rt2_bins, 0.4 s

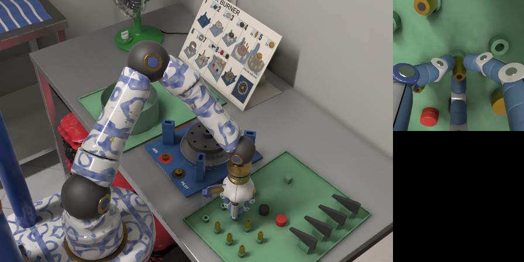R 445 -91 39, 0 0 -100, 74 68 0, 12, tips 0 -13 148, 13 7 147, -13 8 148. Base. Camera -149 -734 1175, 42 59 -69, 82 -58 0

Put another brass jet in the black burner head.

0 133 136 154 128 128 128 255 128 140 120 112 120 118 143 119 118 128 128 128
